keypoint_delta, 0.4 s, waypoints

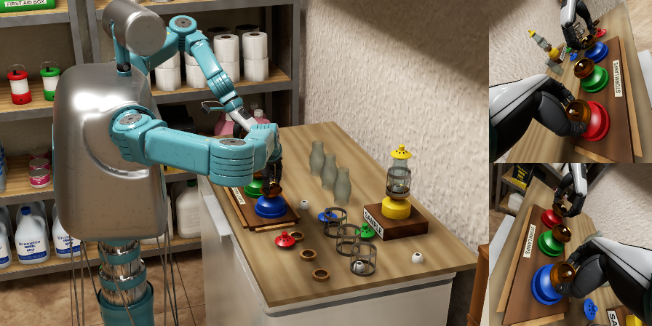R 54 841 1588, 1 100 1, 29 -1 96, 44, tips 16 16 124, 21 76 125, 4 74 124. L -7 841 1815, 2 100 1, -82 1 57, 48, tips 16 -12 124, 21 -76 125, 4 -74 124. Base. Camera 957, -1 44 90, 100 2 0

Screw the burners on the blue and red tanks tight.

R502509501483499523513501473t502534491i499478495m501490499 L500509503528499503462501495t502464492i500522495m501509499 B500500500
